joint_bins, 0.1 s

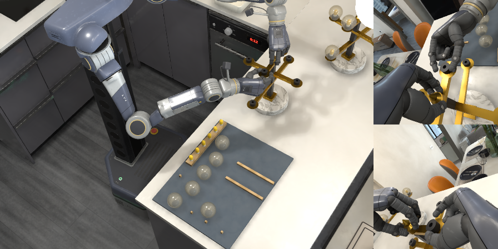R joints 18 48 -58 79 54 -27 69, 618 101 255, 8 97 -25, 100 -8 0, 17, tips 15 25 124, 15 69 126, 6 43 74, -10 41 66, -22 40 59. L joints 33 79 -55 62 84 -84 -35, 617 175 261, -1 -1 -100, -54 84 0, 15, tips 19 -33 123, 24 -62 125, 5 -64 125, -11 -43 56, -22 -42 51. Torso joints 703. Base. Camera 1045 -1074 1614, -34 49 -80, 87 49 -8

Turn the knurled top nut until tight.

128 128 128 128 128 128 128 1 128 128 128 128 128 128 128 128 128 128 128 128 128 128 128 129 127 128 131 126 129 133 47 128 129 128 128 127 128 128 126 128 128 128 128 128 128 128 128 128 128 128
